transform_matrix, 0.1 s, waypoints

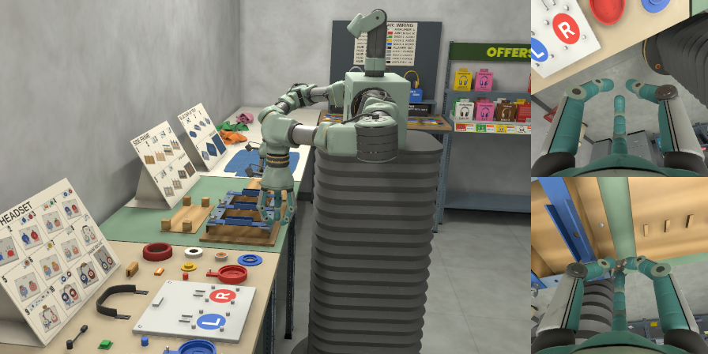R 367 -262 96, 0 -1 -100, -73 -68 0, 15, tips 0 -15 147, 13 8 146, -14 7 146. L 315 410 187, 0 0 -100, 0 -100 0, 21, tips 0 19 146, 16 -9 147, -16 -9 147. Base. Camera 276 1729 702, 5 -96 -29, -100 -6 1
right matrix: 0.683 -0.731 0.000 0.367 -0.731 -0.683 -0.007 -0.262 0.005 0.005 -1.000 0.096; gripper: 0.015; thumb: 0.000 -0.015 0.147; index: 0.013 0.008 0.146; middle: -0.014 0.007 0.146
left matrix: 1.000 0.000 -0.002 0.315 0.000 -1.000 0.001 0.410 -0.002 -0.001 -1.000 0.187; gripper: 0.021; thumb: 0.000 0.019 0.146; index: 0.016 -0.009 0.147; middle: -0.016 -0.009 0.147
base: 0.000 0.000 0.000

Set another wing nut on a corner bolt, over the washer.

right matrix: 0.999 -0.049 -0.001 0.361 -0.049 -0.999 0.000 -0.243 -0.001 0.000 -1.000 0.103; gripper: 0.000; thumb: 0.000 -0.011 0.145; index: 0.012 0.006 0.145; middle: -0.013 0.004 0.145
left matrix: 1.000 0.000 -0.001 0.314 0.000 -1.000 0.001 0.410 -0.001 -0.001 -1.000 0.188; thumb: 0.000 0.019 0.147
base: 0.000 0.000 -0.001
